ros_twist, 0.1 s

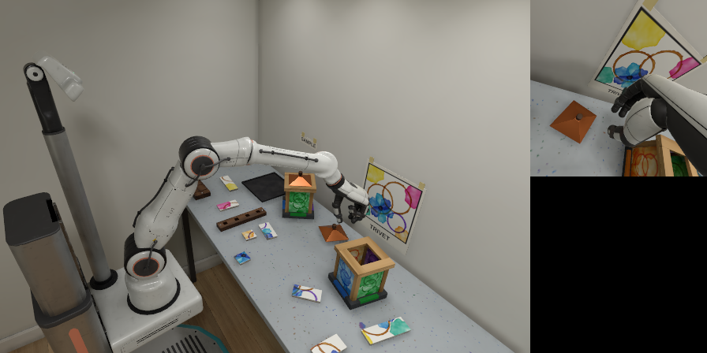R 759 -209 144, -1 0 -100, 91 -42 0, 30, tips 21 41 177, 34 92 178, 9 92 178, -14 57 94, -31 56 84. Base. Camera -94 -799 903, 53 68 -51, 80 -60 2

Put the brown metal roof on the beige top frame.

twist: {linear: {x: 0.063, y: 0.184, z: -0.121}, angular: {x: -0.01, y: 0.03, z: -0.11}}
gripper: {position: 0.030}
thumb: {thumb_x: 0.000, thumb_y: 0.000, thumb_z: 0.000}
index: {index_x: 0.000, index_y: 0.000, index_z: 0.000}
middle: {middle_x: 0.000, middle_y: 0.000, middle_z: 0.000}
ring: {ring_x: 0.000, ring_y: 0.000, ring_z: 0.000}
little: {little_x: 0.000, little_y: 0.000, little_z: 0.000}
cmd_vel: {linear: {x: 0.000, y: 0.000}, angular: {z: 0.00}}
